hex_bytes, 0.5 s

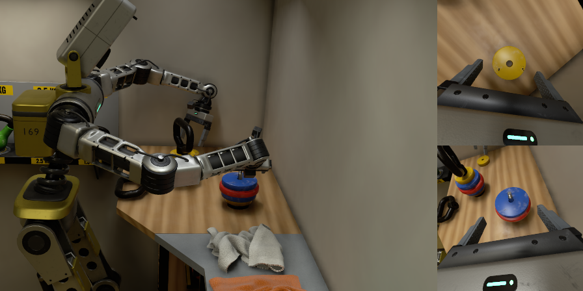R 116 646 1566, -7 59 80, 100 0 9, 110. L -68 743 2086, -28 93 -25, -66 0 75, 110. Base. Camera 813, 2 34 94, 100 -6 0

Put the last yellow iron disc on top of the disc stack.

800800800800800800000793801A4A800800800000800800800
